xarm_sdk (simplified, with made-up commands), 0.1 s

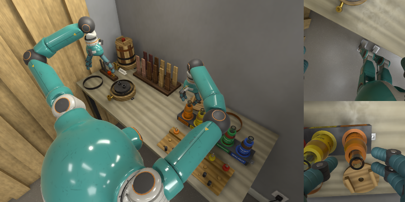R 560 -24 1010, 0 2 -100, 0 100 2, 46, tips 0 -32 145, 12 31 146, -12 31 146. L 306 399 1173, 0 -1 -100, 42 -91 1, 126, tips 0 75 145, 12 -74 147, -12 -74 147. Base. Camera -46 -370 1726, 47 51 -72, 70 -72 -5
right.set_servo_cartesian([559.9, -24.4, 1009.8, 178.9, 0.2, 179.9])
right.set_gripper_position(308)
right.move_thumb(0.0, -31.9, 144.9)
right.move_index(11.5, 30.9, 146.4)
right.move_middle(-11.5, 31.0, 146.3)
left.set_servo_cartesian([305.6, 398.8, 1172.8, 179.7, 0.1, 24.9])
left.set_gripper_position(850)
left.move_thumb(0.0, 75.1, 145.4)
left.move_index(11.5, -74.0, 146.6)
left.move_middle(-11.5, -74.0, 146.6)
base.move(0.0, 0.0, 0.0)

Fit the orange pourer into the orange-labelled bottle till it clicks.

right.set_servo_cartesian([514.6, -32.7, 987.7, 179.2, 0.1, 179.9])
right.set_gripper_position(309)
right.move_thumb(0.0, -31.7, 144.9)
right.move_index(11.5, 30.5, 146.3)
left.set_servo_cartesian([305.7, 398.5, 1172.6, 179.8, 0.1, 24.9])
